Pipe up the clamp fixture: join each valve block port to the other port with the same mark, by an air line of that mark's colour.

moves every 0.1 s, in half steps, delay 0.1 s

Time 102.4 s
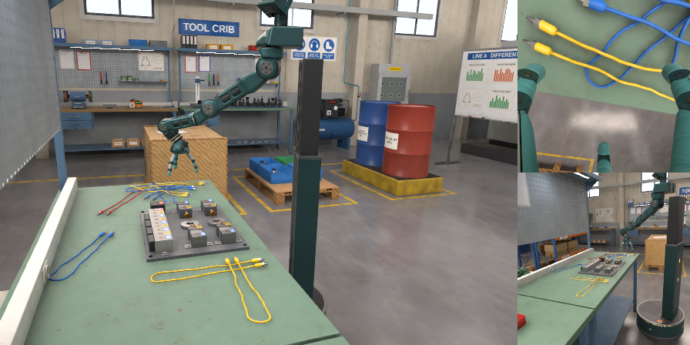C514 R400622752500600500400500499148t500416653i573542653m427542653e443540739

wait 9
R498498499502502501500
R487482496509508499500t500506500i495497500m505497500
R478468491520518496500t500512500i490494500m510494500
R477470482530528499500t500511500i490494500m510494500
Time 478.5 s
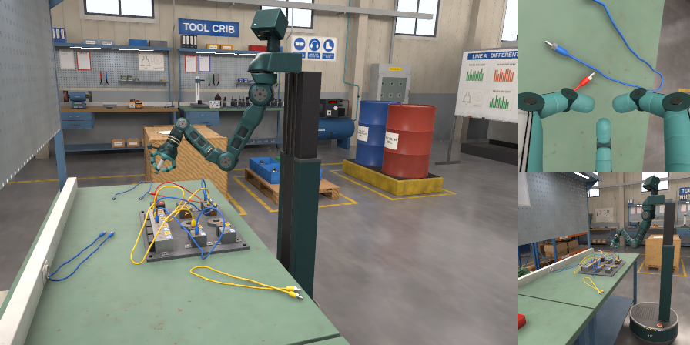C514 R384614699452585522504477597025t500479637i518510637m482510636e468597697

R501570496504496499500
R501538498502498501500
hold
hold
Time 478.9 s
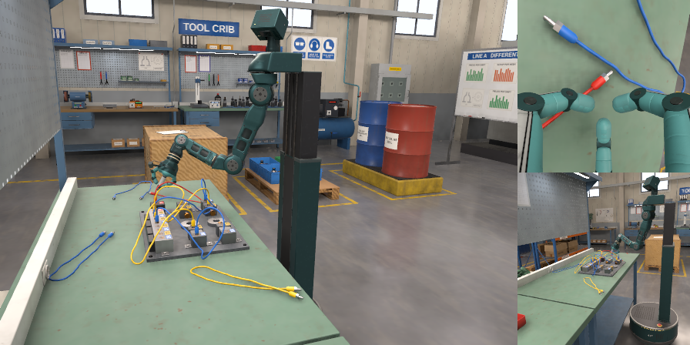C514 R384630699451584524500473596025t500479637i518510637m482510636e474599695

hold
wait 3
R498500499
hold
hold
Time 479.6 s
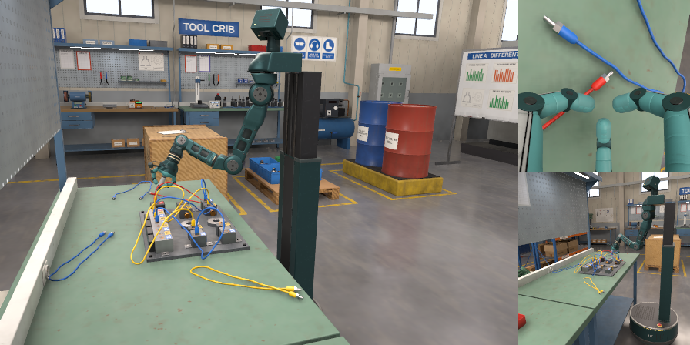C514 R384630699451584524500473596025t500479637i518510637m482510636e474599695

hold
R485508499
R468518500500498500500
R461522502
R464522501500498500500
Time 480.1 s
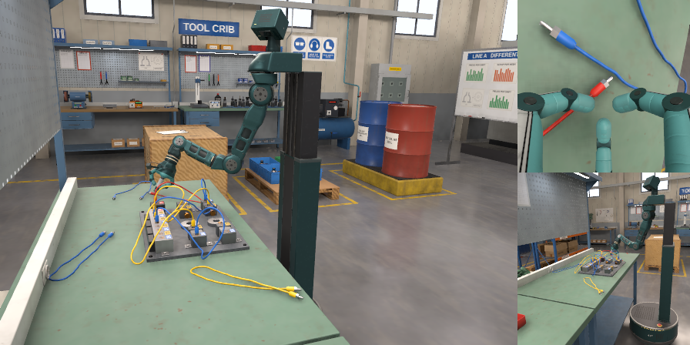C514 R381632699451584523499473596025t500479637i518510637m482510636e472598695

R477520501
R494518500
R502514501
R503510499
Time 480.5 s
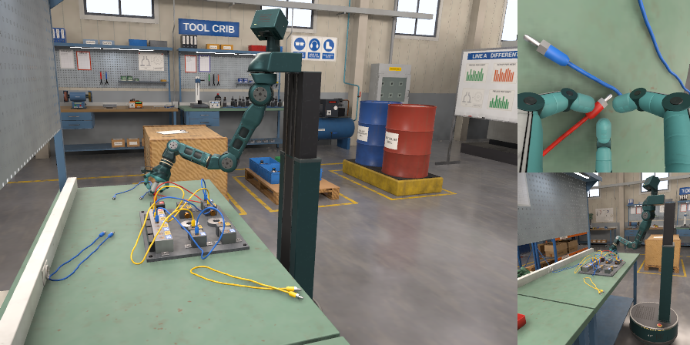C514 R376637699451584523499473596025t500479637i518510637m482510636e468597696

hold
hold
hold
R500500500t500506500i496497500m504497500
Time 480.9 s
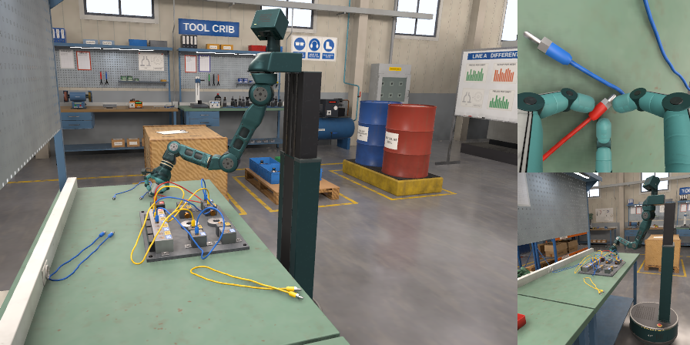C514 R376638699451584523499473596025t500479637i518510637m482510636e469597696

hold
Rt500505500i496497500m504497500
Rt500504500i495497500m504497500
Rt500499500i499500500m501500500
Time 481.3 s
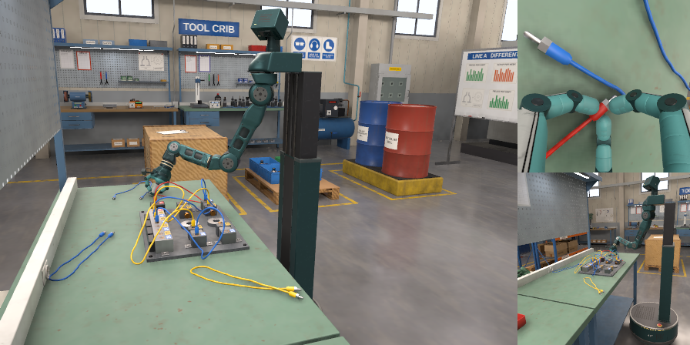C514 R376638699451584523499473596014t500485637i513508637m486508637e469597696

Rt500503497i496498496m505497496
Rt500506494i493496493m509495492
Rt500509494i490494492m511493491
Ri493496495
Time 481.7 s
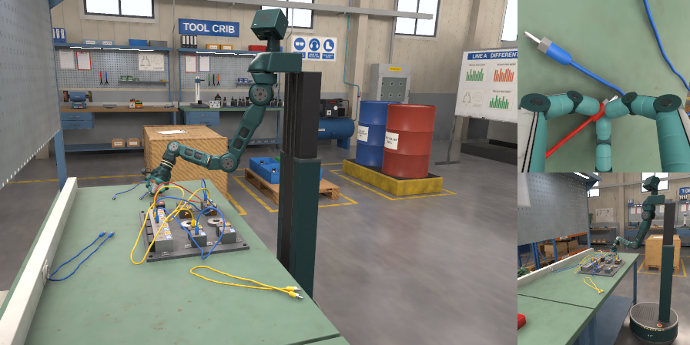C514 R376638699451584523499473596009t500485636i508504632m487507636e469597696

hold
R500496500t500509494i498499500
R500492500
R500484500
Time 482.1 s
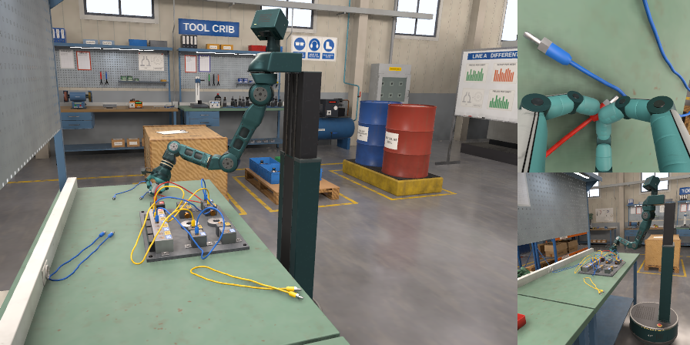C514 R376638699451584523499473596005t500486636i502501629m487507636e469597696

R500474500
R500464500506492502500
R500460500515478507500
R501452496523466512500
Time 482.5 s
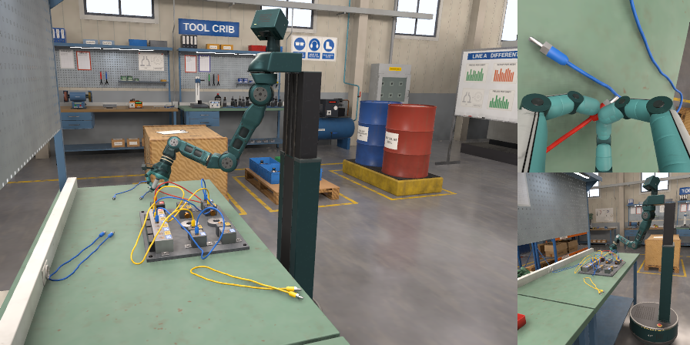C514 R376632699448582523494470595005t500486636i502501629m487507636e468597696

R501442490531456514500
R498436480535450516500
R496440473535450516500
R495442465534452518500
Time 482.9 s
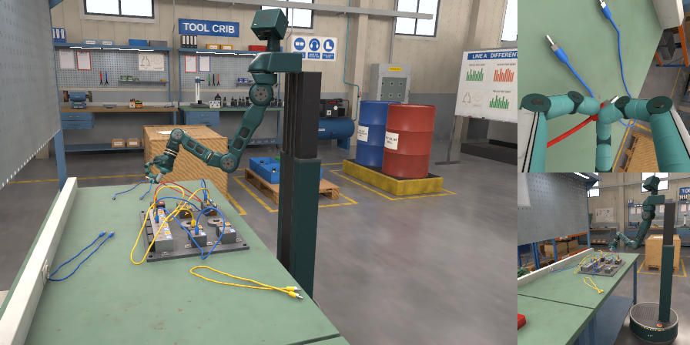C514 R375618696432570520469447579005t500486636i502501629m487507636e469597695

R495444458534450518500
R495448452534450518500
R495450446535450520500
R494452441535452520500
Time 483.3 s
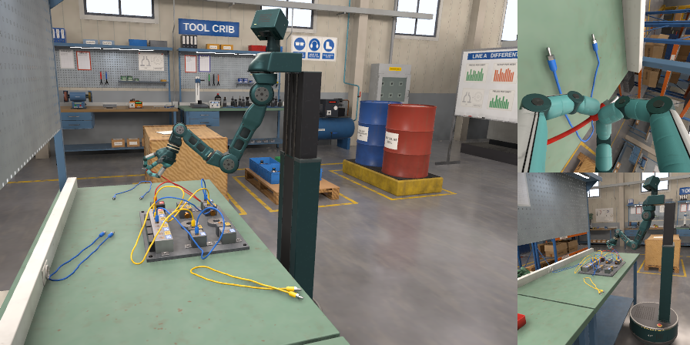C514 R374606686417555507454425547005t500486636i502501629m487507636e469597692

R495456439533452521500
R495456437532450523500
R498456436534452524500
R500458437534452524500
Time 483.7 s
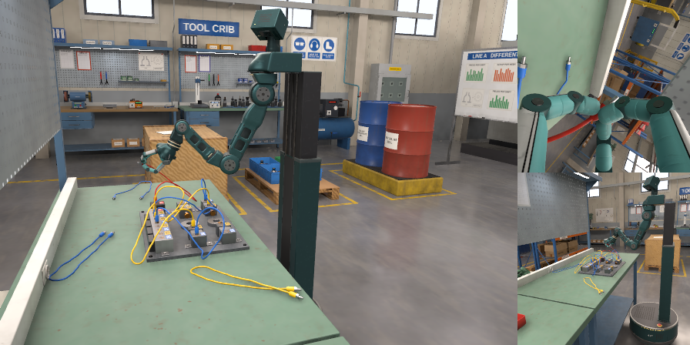C514 R373596671410541487458410509005t500486636i502501629m487507636e469597688

R500460435534452526500
R502460435534452526500
R504462436534452526500
R505466439534452526500
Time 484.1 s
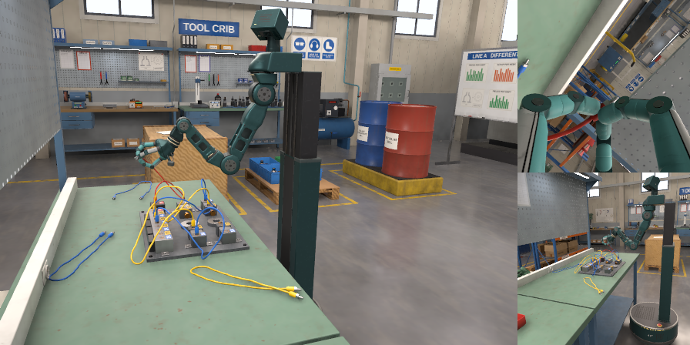C514 R374586657412529463480406473004t500486636i502501629m487507636e469597684

R507468439533452528500
R512472439533454528500
R514478439534454526500
R516484438534452526500
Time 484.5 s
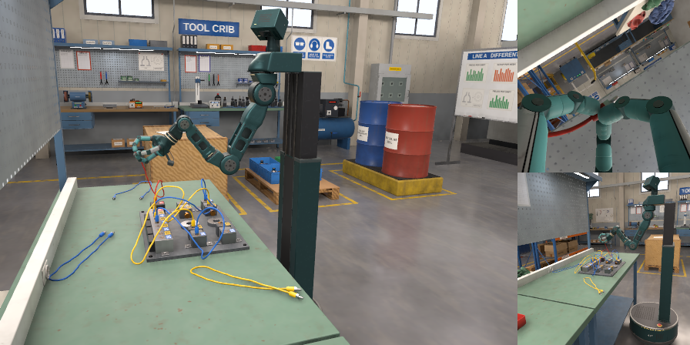C514 R376580642424524440513415449004t500486636i502501629m487507636e468596682

R517490436534452526500
R521496435533454528500
R523502436533454528500
R527512437536454526500
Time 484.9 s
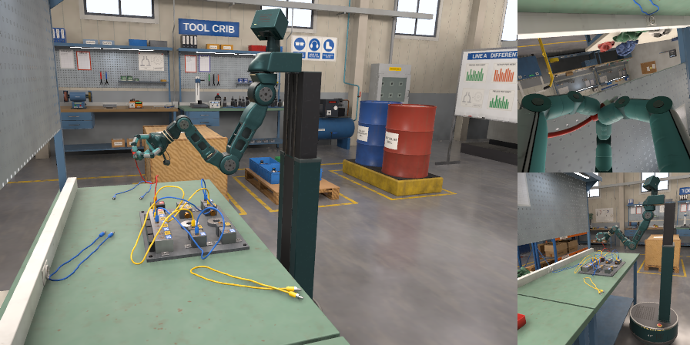C514 R381578628443528423549436441004t500486636i502501629m487507636e468596679

R530518440536454526500
R533524444535454528500
R535530446533454528500
R537538451534456526500
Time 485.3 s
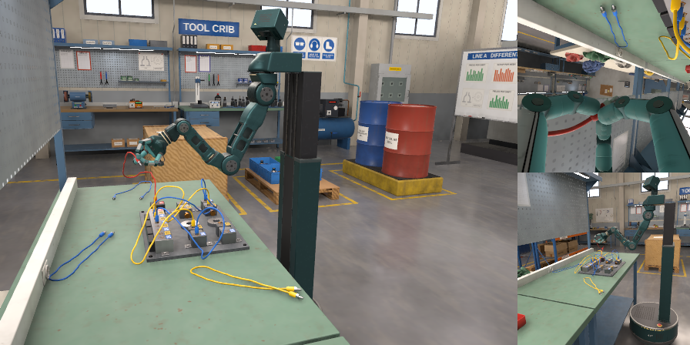C514 R389583615465540415580465451004t500486636i502501629m487507636e469595676

R537544457536456526500
R537548464535454528500i499499499m511493492
R535554471535454528500
R532558479535456528500
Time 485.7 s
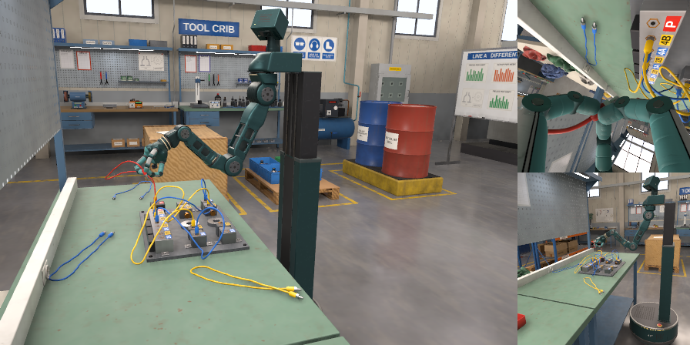C514 R397593606484557419597494476004t500486636i502501629m487507636e471596674

R528562486535456528500
R522564490535456528500
R515568494535456528500t500508494i500500501m511492492
R507562498531460527500
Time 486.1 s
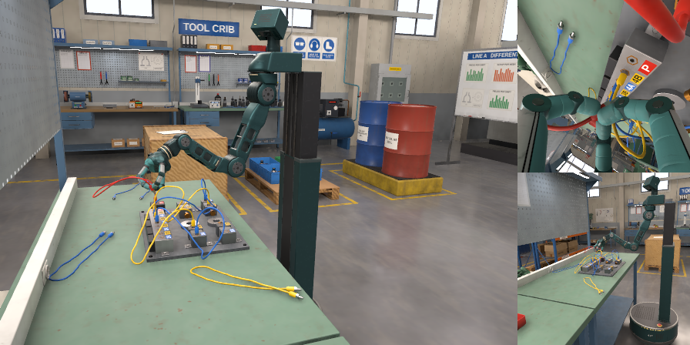C514 R403607603494574433598518511003t500487636i502501628m488507636e474597674

R502550501526468523500t500510494i499499502m513492491
R500532500518480514500
hold
R500500500501498503500t500508494i501500502m511493491
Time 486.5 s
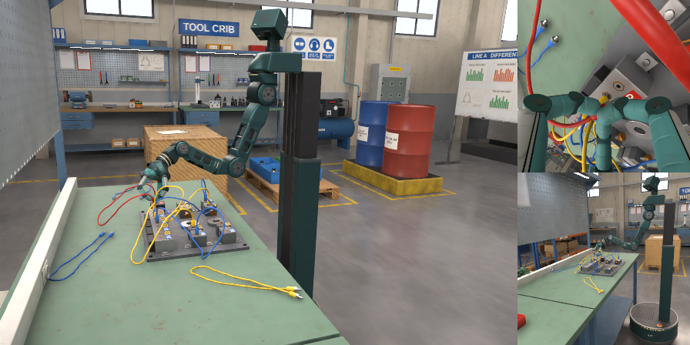C514 R404617603496584446590527535003t500487637i501501629m488507637e474597673

Rt500507495i503501503m509495493
Rt500506496i504502504m508496494
Rt500505497i505503505m507496495
Rm506496496
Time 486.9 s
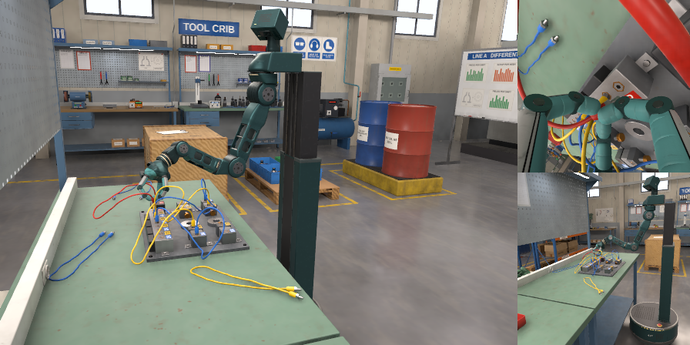C514 R404617603495584446590528535004t500487637i502501629m488507637e475597673

Rt500504497
Ri501501502
Rt500504497m505498496
Rt500503498i501501502m504498497
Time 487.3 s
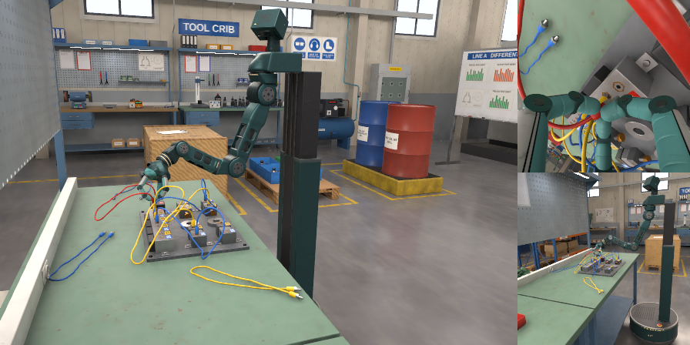C514 R404617603495584446590528535006t500486638i505503631m488507638e475597673

hold
R501506498497500501500i501501501m505498497
R499520491492502504500m505498497
R497526489491502503500
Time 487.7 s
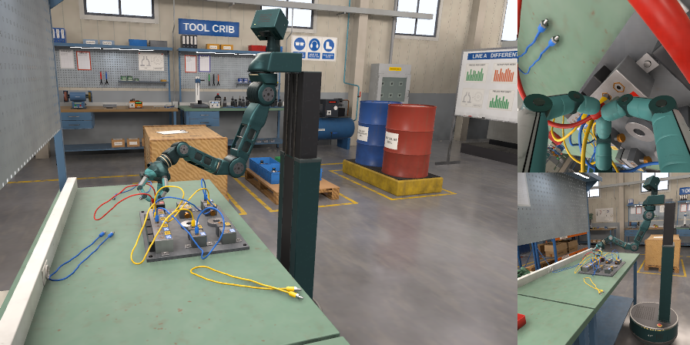C514 R404618603494583445589529534007t500486638i505503632m487507638e475598674

R498520493m505498497
R498514499497500501500i499500500m506499497
R499510502i499499499m506499496
Rm506499496
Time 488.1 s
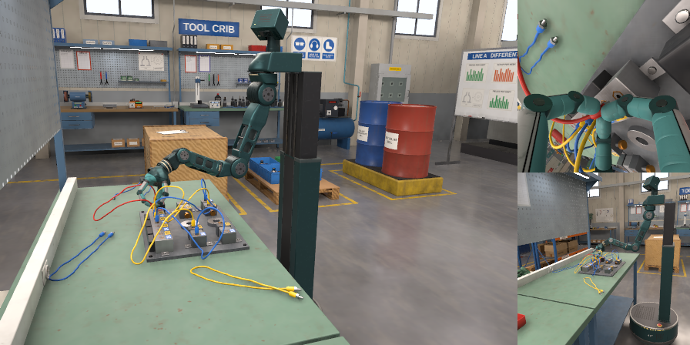C514 R403622601493581441589531532007t500486638i505503631m487507638e477598675

R500504500m506499496
Rm506499497
Rm506499496
R500500500m507499496
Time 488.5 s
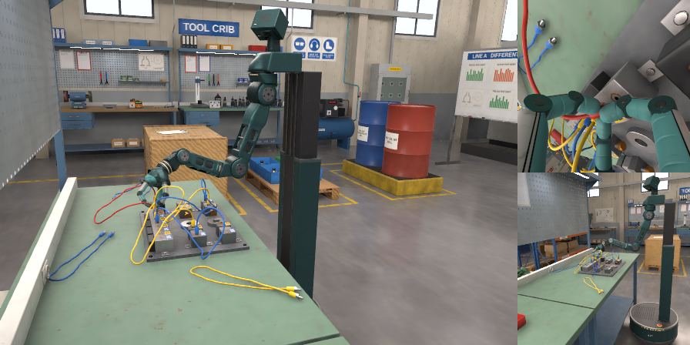C514 R403623601493581441589531532006t500486638i504502630m487508638e477599675

Rm507499496
Ri500500501m507499496
Rm507499496
Rm507499496
Rm506499496
Rm506499496
R503494503m507499496
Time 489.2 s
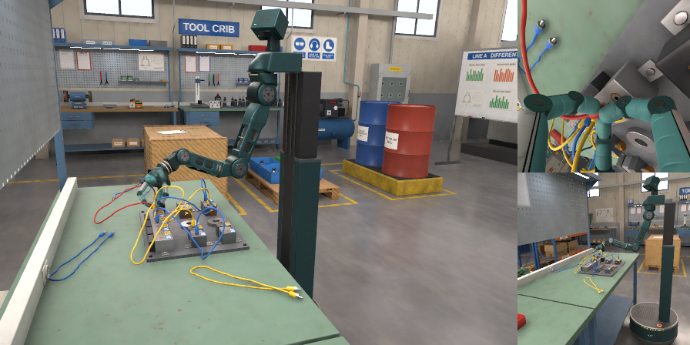C514 R403623601493581441589531532006t500486638i503502630m487508638e477599675

R506484508499498496500m507499496
R503474511499500496500m506499497
R497464509501506498500m506499497
R493458508501514498500m506499497
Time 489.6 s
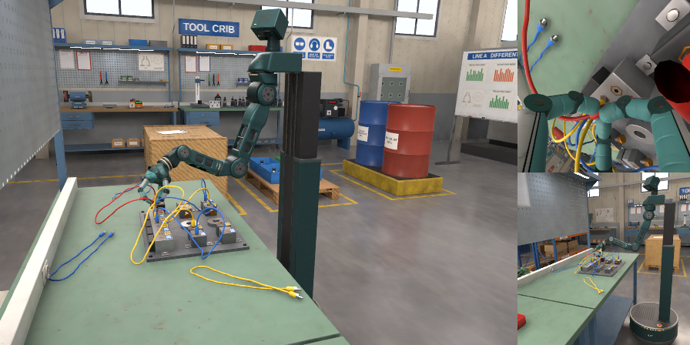C514 R404619603494581441590530532006t500486638i504502630m487508638e477599675

R491454508500520500500m507499496
R488454511500530500500m507499496
R487456513500540500500t500504497i499500500m507499496
R487460513500548500500i499500499m507498496
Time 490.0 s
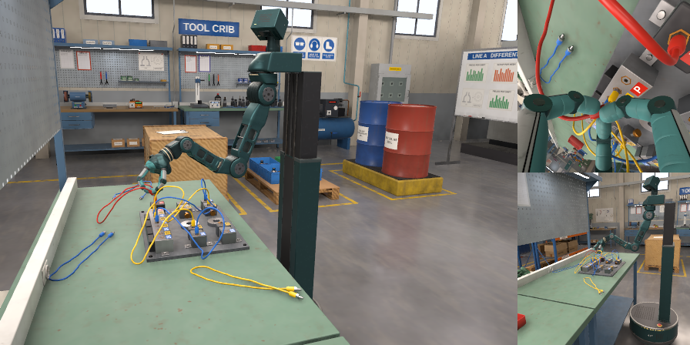C514 R401609606484581444595529514006t500486638i504502630m487508638e476598674

R488466511500552500500m507499496
R487476508500554500500m507499496
R487486506502558501500m508499496
R491494501503560499500i499500500m508498496
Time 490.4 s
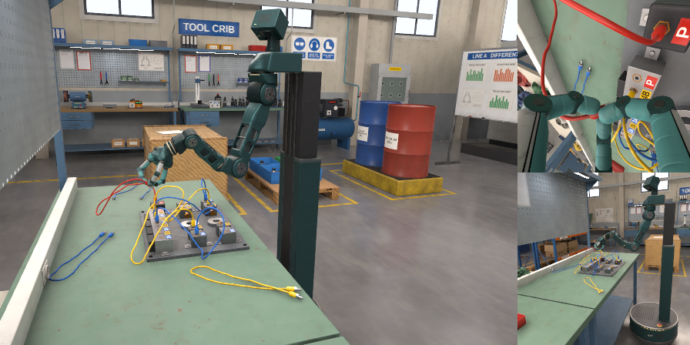C514 R398603608463581454593529476005t500486638i503502629m487508638e477597669

R493502496503558499500m508498496
R497510491503556499500m508499496
R502516488503556499500m507499496
R504522487501552498500i500501501m507499496
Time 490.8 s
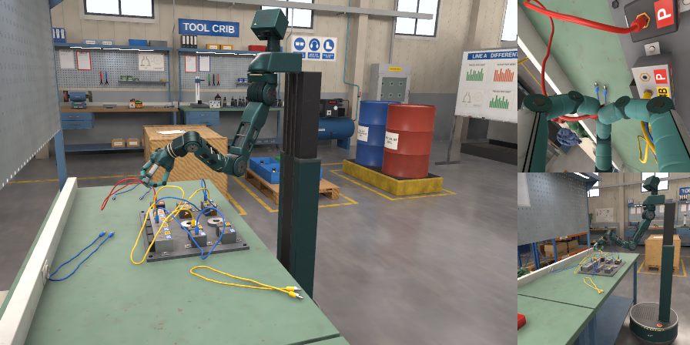C514 R397604607448582475574528439004t500486638i502501629m487507638e476593658

R507528485501546496500i501501501m507499496
R511532487501536496500m506499496
R514534490501528496500m506499496
R517534493501520496500m506499496
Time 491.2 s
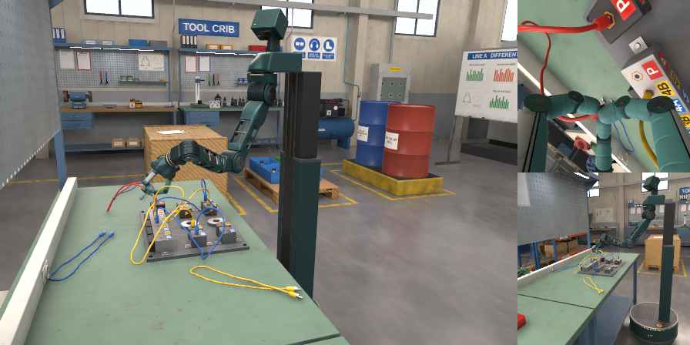C514 R399610605445583493552528419005t500486638i503502629m487507638e475587648

R520532496501514496500i500500501m507499496
R516520497501508498500m507498496
R506508500m507498496
Rm507499496
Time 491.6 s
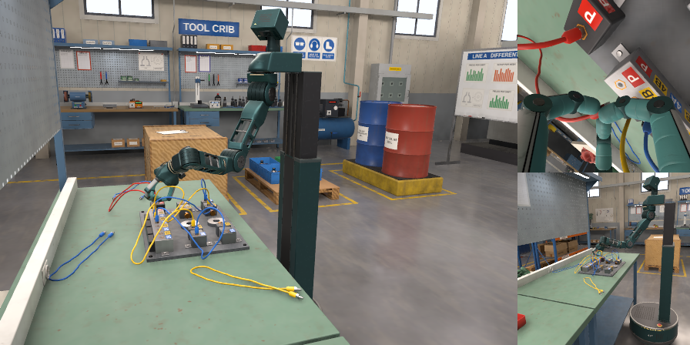C514 R402616604446584499544528415005t500486638i503502630m487507638e475585645

Rm507499496
R500500500m507499496
Rm507499496
Ri501501501m506499497
Rm506499497
Rm506499497
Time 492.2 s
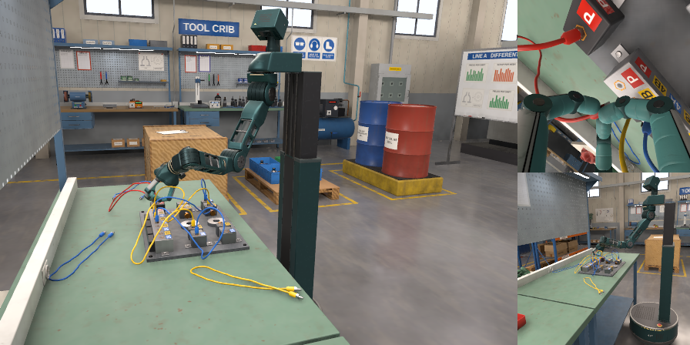C514 R402616604446584499545527415005t500486638i503502630m487507638e475585645

Rm506499497
Ri503502504
Ri507504506
Rm506497496
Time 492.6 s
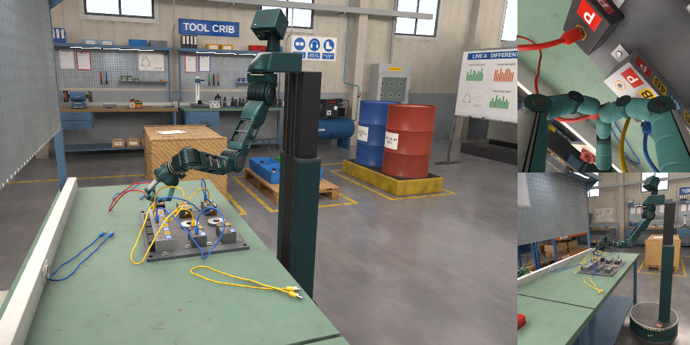C514 R402616604446584499545527415006t500486638i504502631m487508638e475585645

Ri507504506
Ri507504505
Ri507504505
Ri508504505
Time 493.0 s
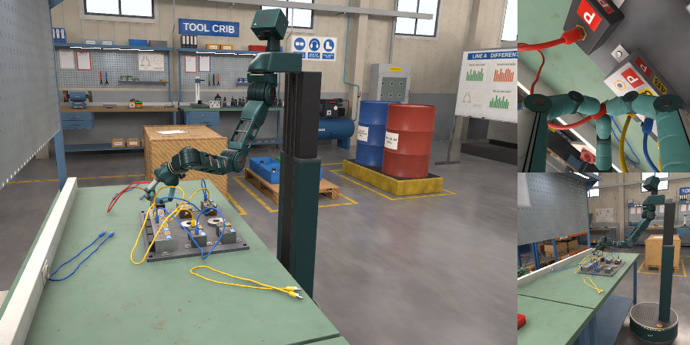C514 R402616604446584499545527415012t500486638i512507637m487508638e475585645

Ri508504505
Ri504502503
Ri504502503
Ri502501503
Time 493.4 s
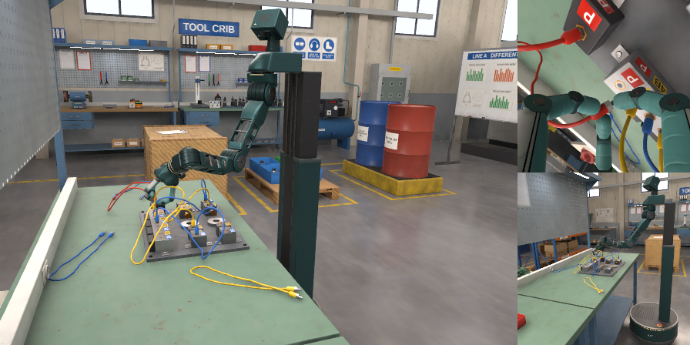C514 R402616604446584499545527415017t500486637i519511642m487508638e475585645

hold
Ri501501502
Ri501500502
Ri500500502
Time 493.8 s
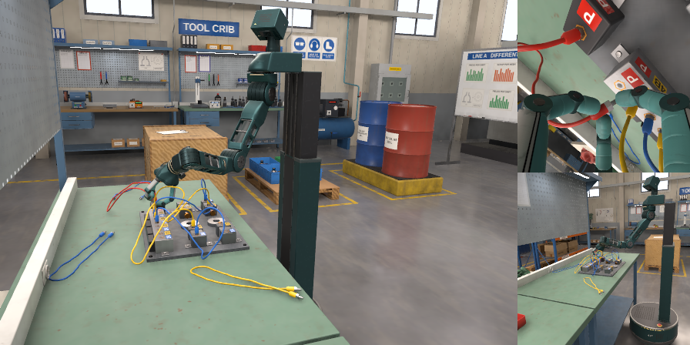C514 R402616604446584499545527415019t500486637i521512645m487507638e475585645

hold
hold
hold
hold
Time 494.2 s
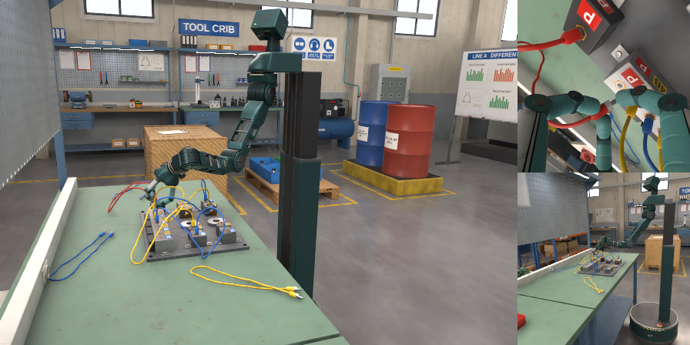C514 R402616604446584499545527415019t500486637i522512646m487507638e475585645

Ri496498501
hold
Ri496498501
Ri496498501
Ri496498501
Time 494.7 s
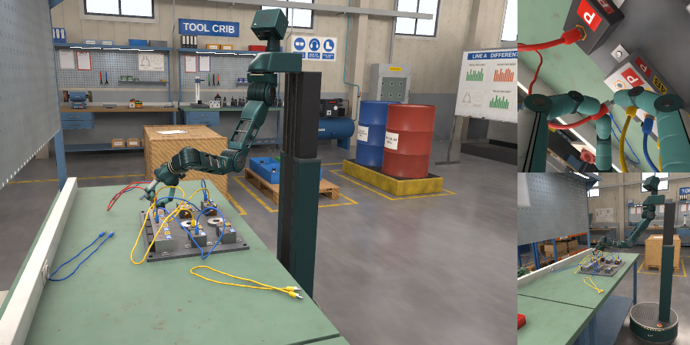C514 R402616604446584499545527415018t500486637i519511648m487508638e475585645

Ri496498501
hold
hold
hold
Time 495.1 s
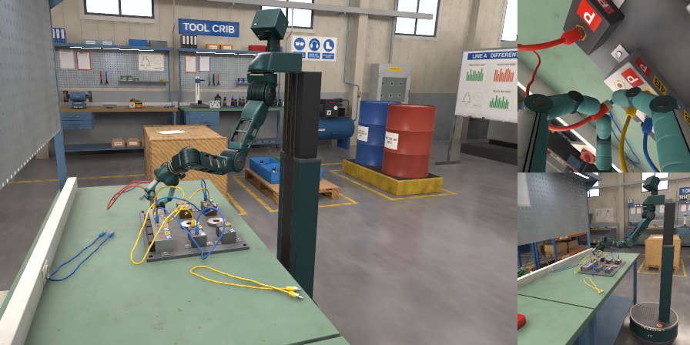C514 R402616604446584499545527415016t500486637i518510650m487508638e475585645

hold
Ri514508501
Rt500507495i507504500m511494492
Rt500510492i498499496m514492488
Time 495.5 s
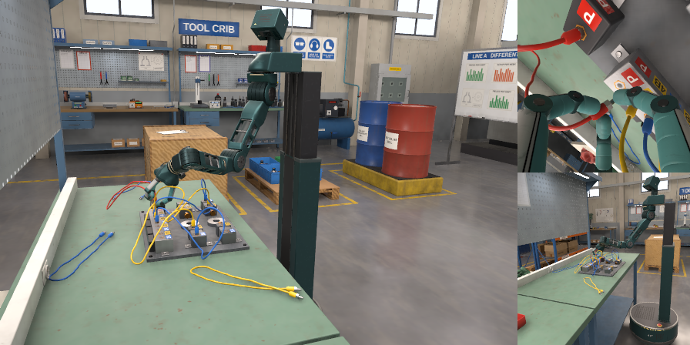C514 R402616604446584499545527415020t500486637i523513651m487508638e475585645

Rt500509493i489494494m513493489
Ri490494495m513493490
Rt500507495i495497498m512494492
Rt500506496i498499499m510496493
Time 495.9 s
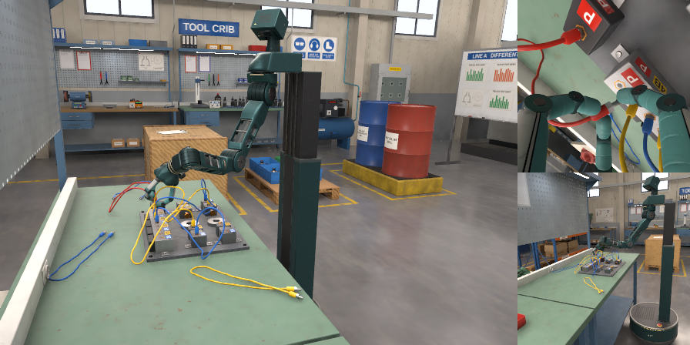C514 R402616604446584499545527415020t500487637i523513649m488507637e475585645

Rm510496493
Ri496498501m509495494
Rm506497496
Ri496498501
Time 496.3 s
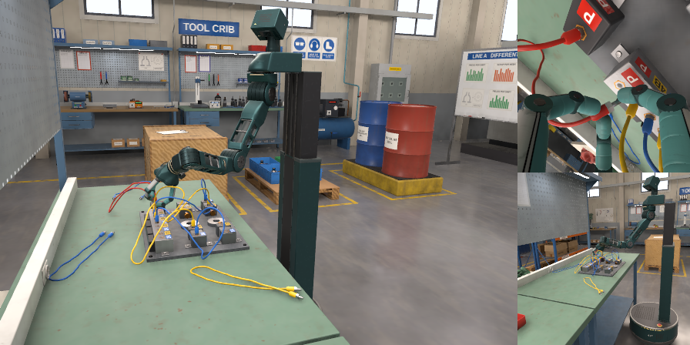C514 R402616604446584499545527415020t500487637i524514650m488507637e475585645

Ri496498501
Ri496498501
hold
hold
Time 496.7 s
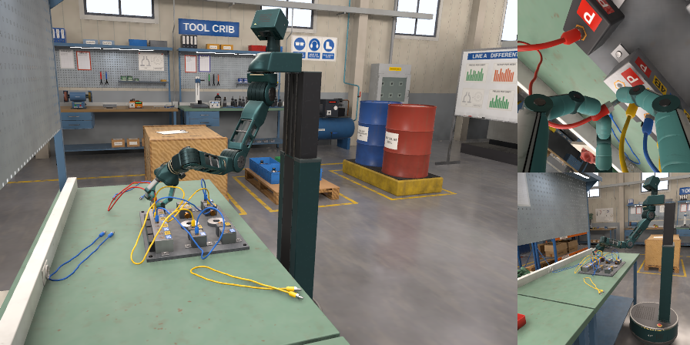C514 R402616604446584499545527415020t500487637i523513653m487507637e475585645

hold
hold
hold
R500494500497502495500
R500490500499502489500
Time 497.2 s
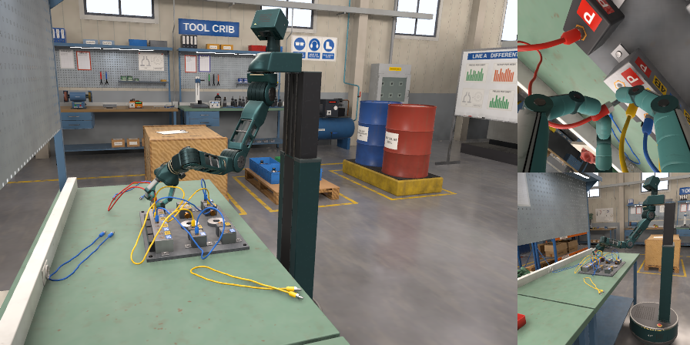C514 R402616604446584499545527415019t500487637i523513653m487508637e475585645

R500492500
R500496500499500497500
hold
hold
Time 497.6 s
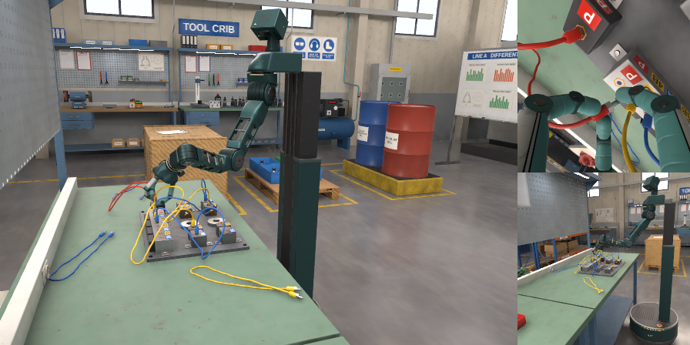C514 R402614604450587498545524414019t500487637i522513653m487508637e474584644

R500500500
hold
hold
R499500502
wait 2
R500500500
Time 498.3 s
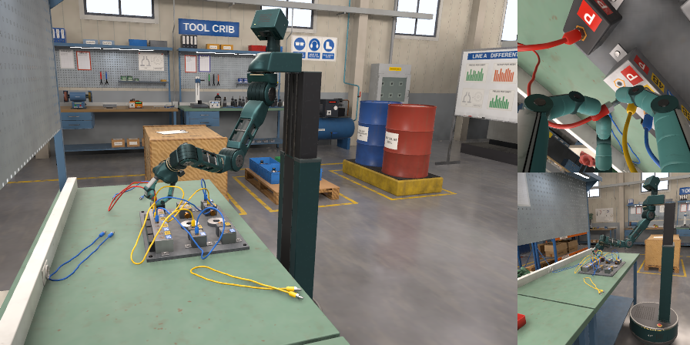C514 R402615605450587498545524414019t500487637i522513653m487508637e474584645

hold
Ri506504501
Ri510506503
hold
Ri510506502
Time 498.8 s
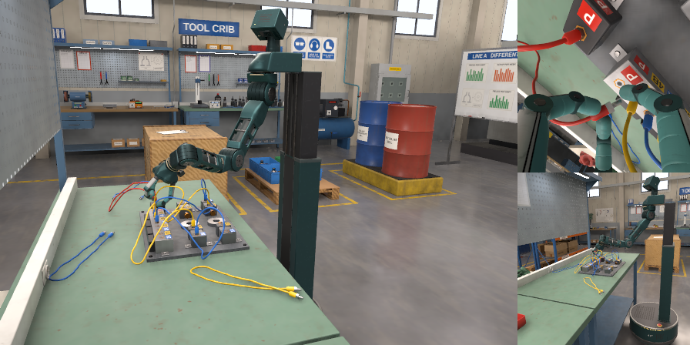C514 R402615605450587498545524414024t500487637i529517655m487507637e474584645

Ri510506501
Ri510506501
Ri510506501
Ri510506500
